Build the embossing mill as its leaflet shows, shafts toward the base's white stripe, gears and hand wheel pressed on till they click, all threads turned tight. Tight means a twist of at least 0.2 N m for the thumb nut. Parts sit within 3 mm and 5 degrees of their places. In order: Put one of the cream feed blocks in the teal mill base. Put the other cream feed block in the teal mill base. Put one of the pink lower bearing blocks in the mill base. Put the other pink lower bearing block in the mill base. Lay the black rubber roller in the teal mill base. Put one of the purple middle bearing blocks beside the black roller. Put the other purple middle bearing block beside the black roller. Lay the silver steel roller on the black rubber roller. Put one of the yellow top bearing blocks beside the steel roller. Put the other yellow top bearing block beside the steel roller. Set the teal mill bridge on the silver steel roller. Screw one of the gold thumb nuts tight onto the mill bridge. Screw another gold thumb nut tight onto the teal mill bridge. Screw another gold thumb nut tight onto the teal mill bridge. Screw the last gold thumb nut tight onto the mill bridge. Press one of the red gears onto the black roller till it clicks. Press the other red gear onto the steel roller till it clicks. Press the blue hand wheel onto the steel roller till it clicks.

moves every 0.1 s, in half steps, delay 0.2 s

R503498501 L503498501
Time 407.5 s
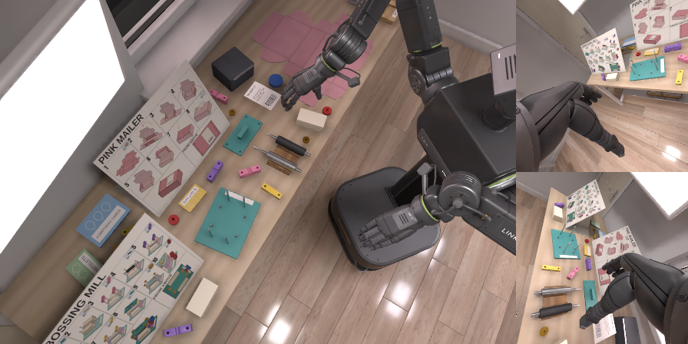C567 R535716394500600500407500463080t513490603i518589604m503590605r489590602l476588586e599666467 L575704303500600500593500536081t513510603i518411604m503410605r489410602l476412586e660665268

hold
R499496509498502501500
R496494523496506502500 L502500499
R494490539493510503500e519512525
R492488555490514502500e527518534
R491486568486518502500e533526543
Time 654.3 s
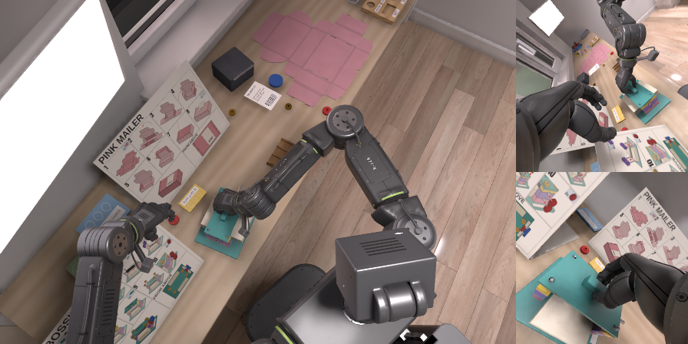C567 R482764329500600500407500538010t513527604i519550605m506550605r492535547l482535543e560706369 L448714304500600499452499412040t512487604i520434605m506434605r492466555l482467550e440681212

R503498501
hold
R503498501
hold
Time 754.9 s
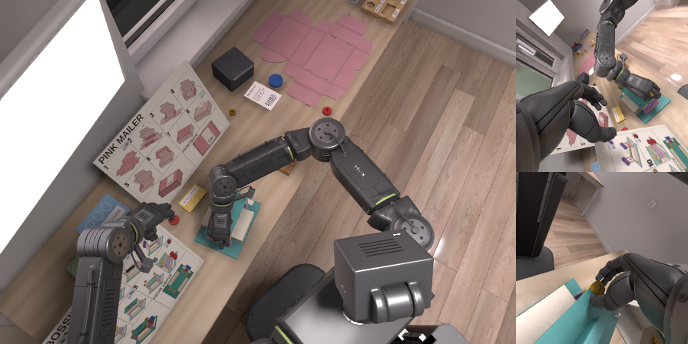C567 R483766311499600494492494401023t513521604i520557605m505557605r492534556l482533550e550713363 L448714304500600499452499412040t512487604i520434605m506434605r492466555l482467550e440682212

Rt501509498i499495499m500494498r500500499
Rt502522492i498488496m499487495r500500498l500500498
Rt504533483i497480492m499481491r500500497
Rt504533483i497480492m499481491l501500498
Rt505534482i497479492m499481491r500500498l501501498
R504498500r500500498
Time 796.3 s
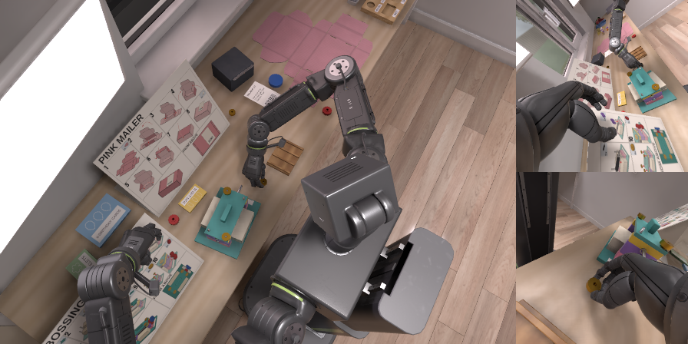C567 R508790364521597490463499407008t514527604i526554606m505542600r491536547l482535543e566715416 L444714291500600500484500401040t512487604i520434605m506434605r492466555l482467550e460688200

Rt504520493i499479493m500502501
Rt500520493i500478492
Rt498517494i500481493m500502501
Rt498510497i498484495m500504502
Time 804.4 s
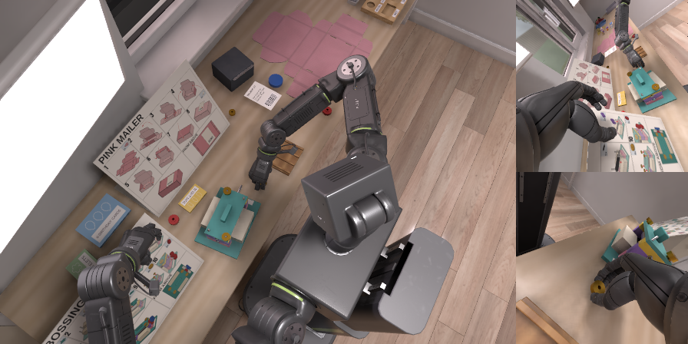C567 R510792363500600500463500407016t513524604i520554606m505553605r492534553l483533548e575715416 L444714291500600500484500401040t512487604i520434605m506434605r492466555l482467550e460688200

Rt503525490i498484494r500500498
R502484499t503526490m500489495r500500498l500500498
R500458500r500500498
R494424490500492500500
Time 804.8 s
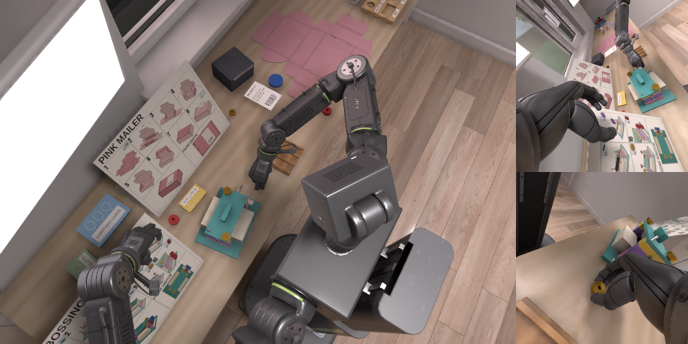C567 R510792363500600500463500407016t512524604i519553606m504552605r492533551l482533546e575715416 L444714291500600500484500401040t512487604i520434605m506434605r492466555l482467550e460688200

R485394474500478500500
R474372457500462500500
R465358445499452498500r500501499l500501499e418450501 Le500500500
R453374428499446498500e382452492
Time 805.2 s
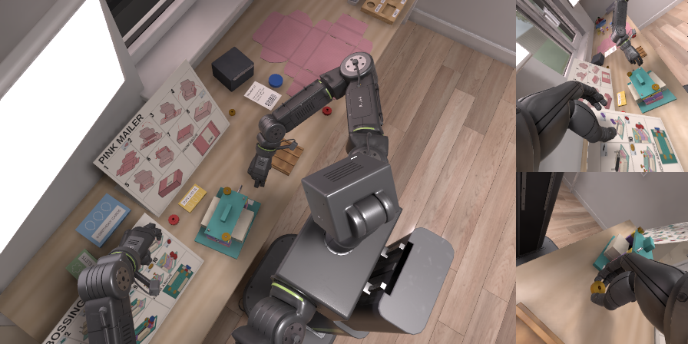C567 R509780362500600500468500405016t512524604i520553606m504552605r492533549l482533544e576711416 L444714291500600500484500401040t512487604i520434605m506434605r492466555l482467550e460688200

R439408408499444498500e348460478
R441460408499452498500e351482468
R457510431498466501500e394504472
R478534462
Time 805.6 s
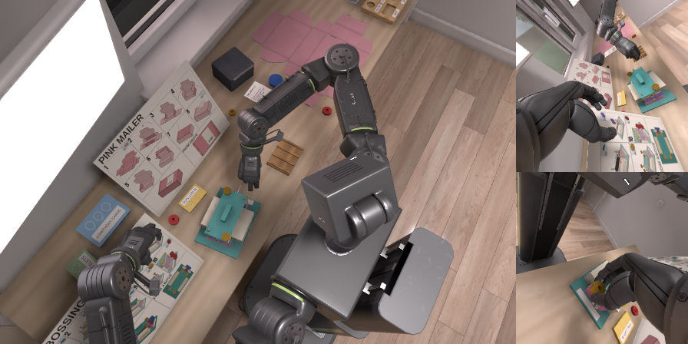C567 R501759350500600500498500400016t512524604i520553606m504552605r492534548l482534543e558703416 L444714291500600500484500401040t512487604i520434605m506434605r492466555l482467550e460688200

R494528485r500501499l500501500
hold
hold
hold
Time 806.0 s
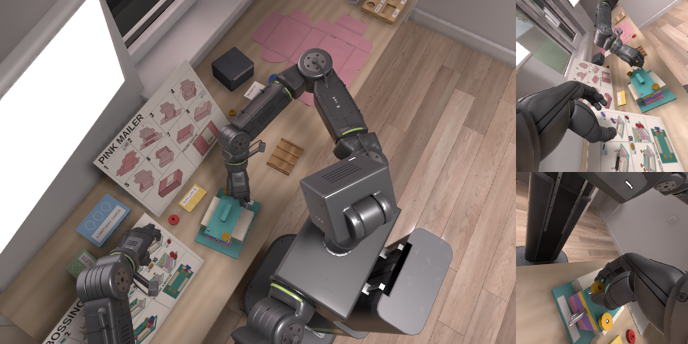C567 R495761341500600500513500401016t512524604i520553606m504552605r492534548l482534543e543704412 L444714291500600500484500401040t512487604i520434605m506434605r492466555l482467550e460688200

Rr499501500
hold
hold
hold
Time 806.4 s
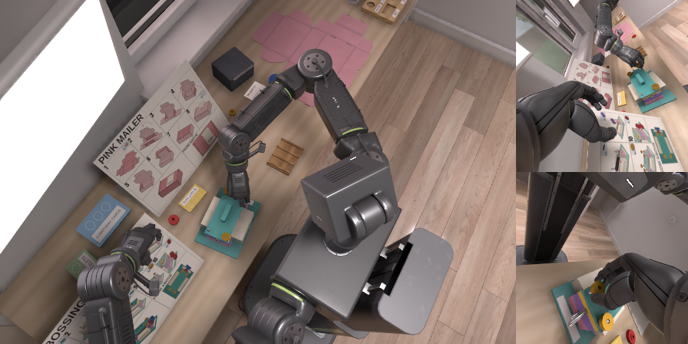C567 R495762341500600500513500401016t512524604i520553606m504552605r491535547l482535543e543705412 L444714291500600500484500401040t512487604i520434605m506434605r492466555l482467550e460688200

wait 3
R502502499500498500500
R504506498502498499500
R504510498503498501500
R502512499
R502514499
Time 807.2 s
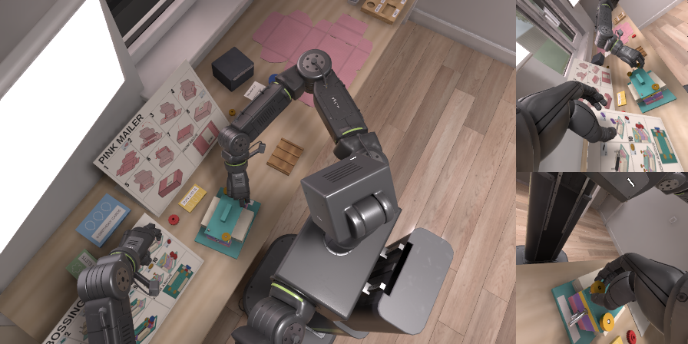C567 R495762341500600500514500401016t512524604i520553606m504552605r491536547l482535543e543705412 L444714291500600500484500401040t512487604i520434605m506434605r492466555l482467550e460688200

R503514501
R503512501
R503508501
hold
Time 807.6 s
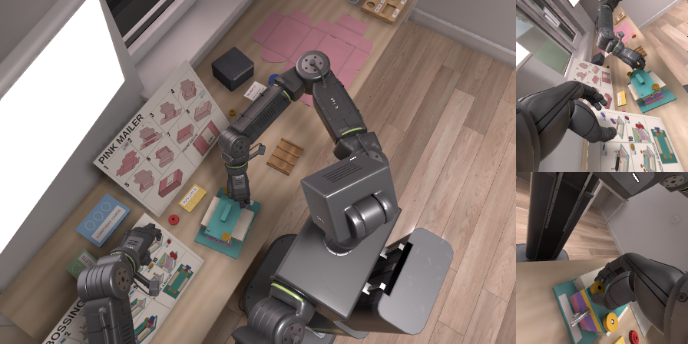C567 R495765341500600501514501401016t512524604i520553606m504552605r491536547l482535543e542706411 L444714291500600500484500401040t512487604i520434605m506434605r492466555l482467550e460688200

hold
R502500499t503520493i498487496m500492497
R503500497t501507498i499496499m500497499
R502498495t500499500i500501500m500501500
R504498494t500499500i500502500
R503498492499498498500t500499500i500503500m500502500
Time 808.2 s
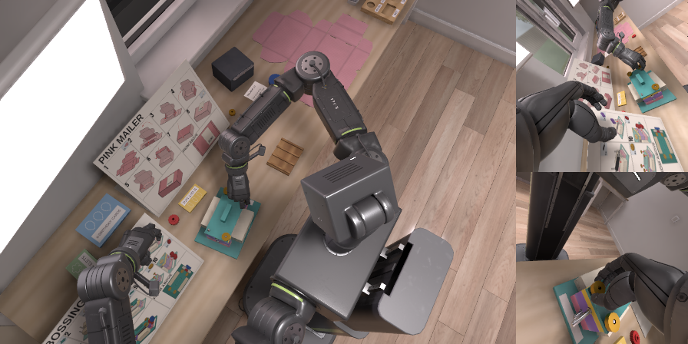C567 R495766341500600501514501401017t512523604i520553606m504552605r491536547l482535543e542707411 L444714291500600500484500401040t512487604i520434605m506434605r492466555l482467550e460688200

R503498492i500503500m500503500
R504498494t500499499i500504500m500504500
R507498495
R513498495
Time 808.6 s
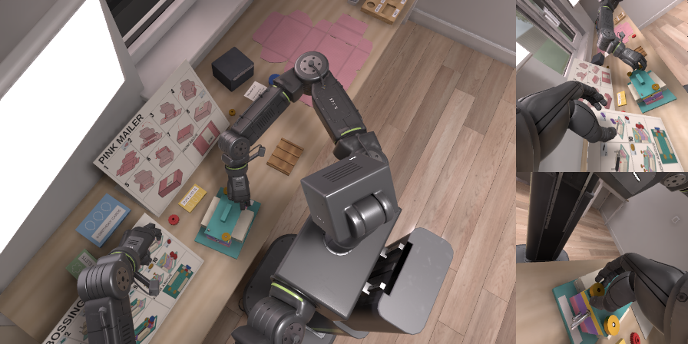C567 R495766340500600500515500401025t512518605i520556606m504555605r491536547l482535543e542707411 L444714291500600500484500401040t512487604i520434605m506434605r492466555l482467550e460688200

R519498492t501503499
R521500487
R518500482t502506500
R512498476t502508500
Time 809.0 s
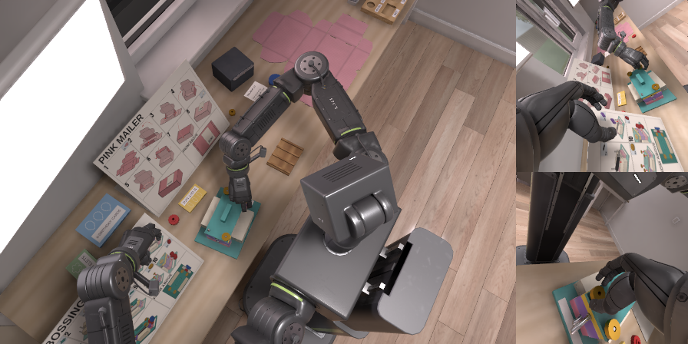C567 R496765339500600500515500401031t510514604i520559606m504557605r491536547l482535543e542707411 L444714291500600500484500401040t512487604i520434605m506434605r492466555l482467550e460688200

R501498471t501511499
R491500473t500513499
R482500477t497514498
R473500487t493511498e474494489
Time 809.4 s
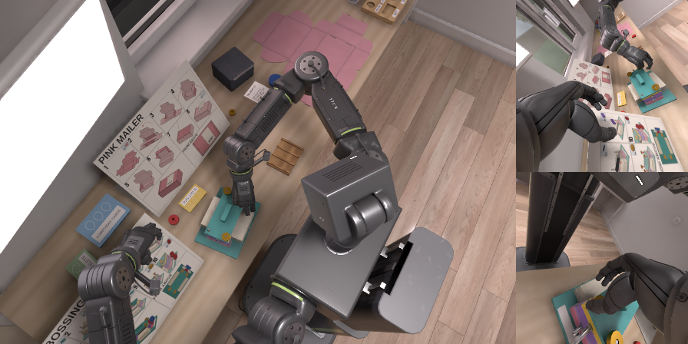C567 R499765336501600501515500401034t515512605i520559606m504557605r491536547l482535543e541707411 L444714291500600500484500401040t512487604i520434605m506434605r492466555l482467550e460688200

R471500497t491508499e482496492
R472500511t489501500
R482500520t491495501
R494500526t493492501
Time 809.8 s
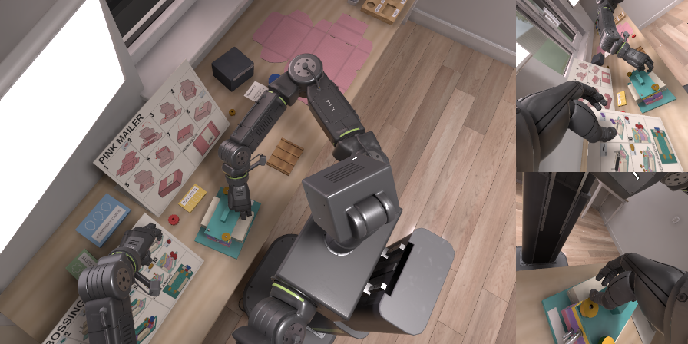C567 R495765333501600500515500401017t516529602i520559606m504557605r491536547l482535543e537706409 L444714291500600500484500401040t512487604i520434605m506434605r492466555l482467550e460688200

R504500526t498492501
R514500523t501492501
R520500518t503493501
R525500509t505495501
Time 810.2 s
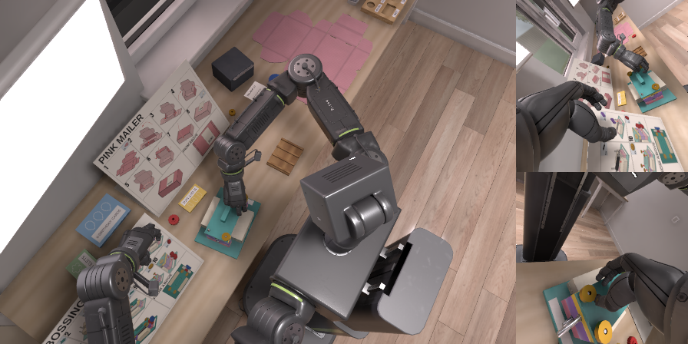C567 R493766337501600500515500401022t506523603i520559606m504557605r491536547l482535543e538707409 L444714291500600500484500401040t512487604i520434605m506434605r492466555l482467550e460688200

R529500501t507497501
R528500489t508500501
R520498481
R511498474t505505500
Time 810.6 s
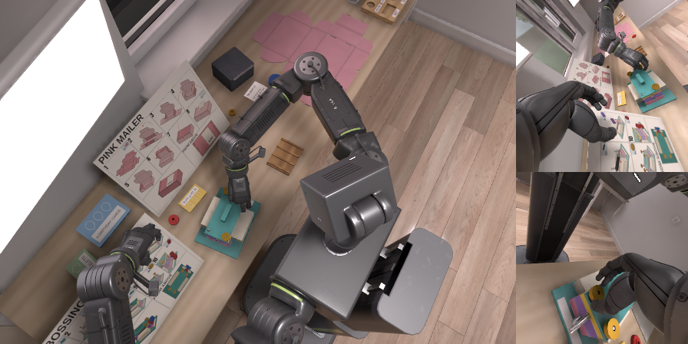C567 R496766339500600500515500401031t508514604i520559606m504557605r491536547l482535543e542707411 L444714291500600500484500401040t512487604i520434605m506434605r492466555l482467550e460688200

R502498473t503508499
R492500475t501510499
R483500479t497511498e474498489
R475500486t494511498e477498490
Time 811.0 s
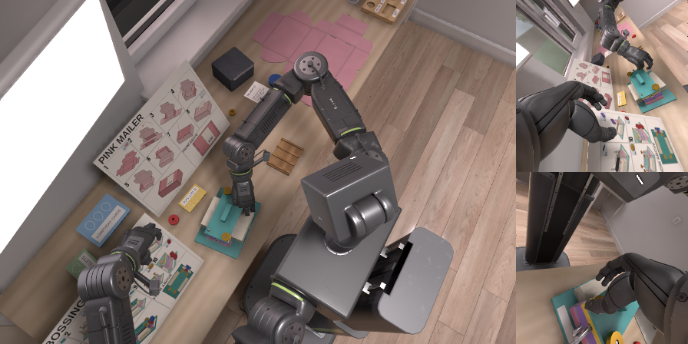C567 R499766336501600501515500401035t516511605i520559606m504557605r491536547l482535543e541707411 L444714291500600500484500401040t512487604i520434605m506434605r492466555l482467550e460688200

R471500497t493509499e478498489
R471500509t490505500
R478500520t489498501
R489502526t487493501
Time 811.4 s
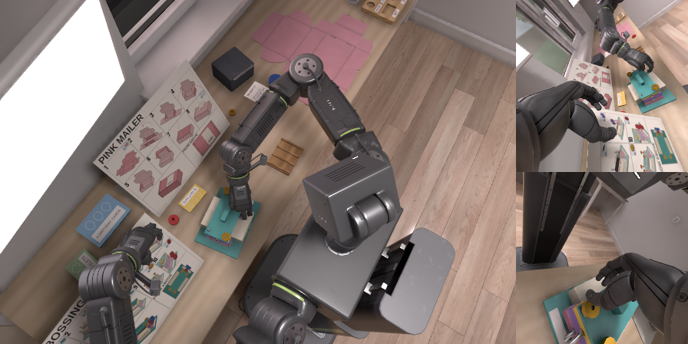C567 R496766333501600500514500401019t522526602i520559606m504557605r491536547l482535543e537706409 L444714291500600500484500401040t512487604i520434605m506434605r492466555l482467550e460688200

R499502529t489489501
R512502525t493487502
R521500520t499487502
R527500508t502491502
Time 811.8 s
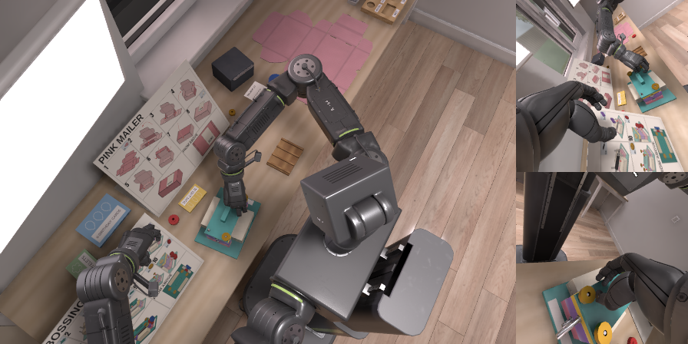C567 R493766336501600500515500401016t507529601i520559606m504557605r491536547l482535543e538707409 L443714291500600500484500401040t512487604i520434605m506434605r492466555l482467550e460688200

R528500499t505495501
R526500489t506499501
R519500484t507502500
R512498476t508506500
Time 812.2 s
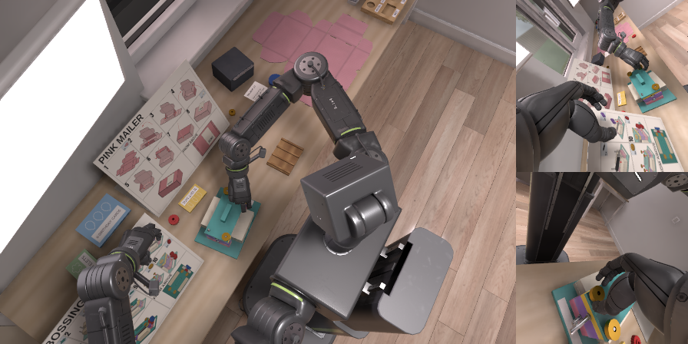C567 R496766339500600500515500401032t505513604i520559606m504557605r491536547l482535543e542707411 L444714291500600500484500401040t512487604i520434605m506434605r492466555l482467550e460688200

R504498472t507510500
R493500473t505513500
R484500476t501516499e471494488
R483500485t496516498e479494491
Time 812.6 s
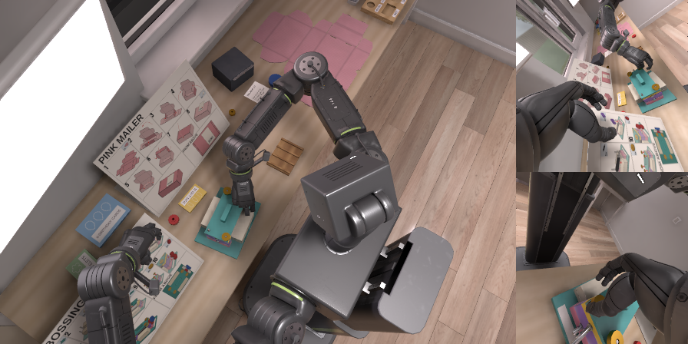C567 R499766336501600501515501401038t514508604i520559606m504557605r491536547l482535543e541707411 L444714291500600500484500401040t512487604i520434605m506434605r492466555l482467550e460688200

R488498492t494513498e486498493
Rt492507499
Rt491502499
Rt492498500
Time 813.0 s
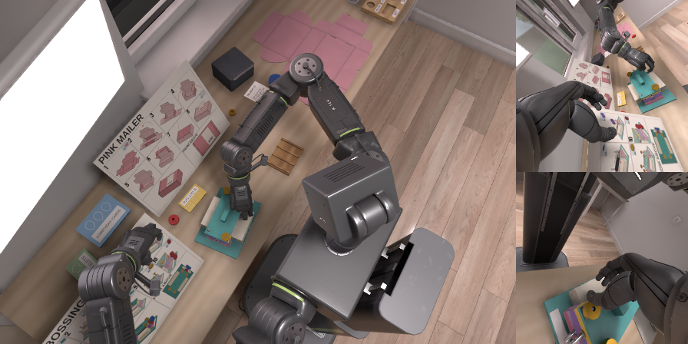C567 R497766333501600500515500401020t519525603i520559606m504557605r491536547l482535543e538706409 L444714291500600500484500401040t512487604i520434605m506434605r492466555l482467550e460688200

Rt494496500
Rt496495501
R503500501t498494501
Rt499493501
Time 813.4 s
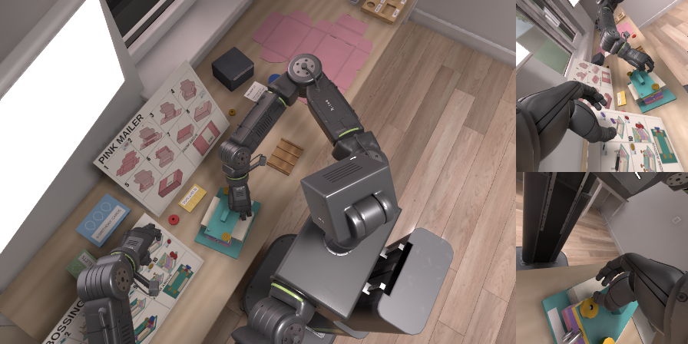C567 R496766333501600500515500401018t510527602i520559606m504557605r491536547l482535543e537706409 L444714291500600500484500401040t512487604i520434605m506434605r492466555l482467550e460688200

R503500503t500492501
Rt500491502
Rt501490502
Rt502488502
Rt502488502
R496500506t503487502
R489500509t503486502
R482502514t503485502
